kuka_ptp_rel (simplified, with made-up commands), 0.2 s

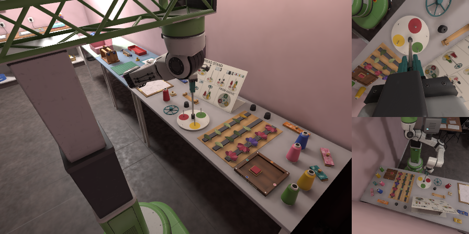R joints -111 65 90 118 -68 -102 -157, 566 267 247, 0 0 -100, 47 88 0, 16. Torso joints 596. Base. Camera -71 -559 851, 41 68 -61, 82 -57 -8

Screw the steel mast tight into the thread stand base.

PTP_REL {A1 0.25, A2 2.51, A3 2.00, A4 -0.15, A5 -1.34, A6 2.77, A7 15.39}
GRIP(0.2)
SET_torso({t1 1.7})
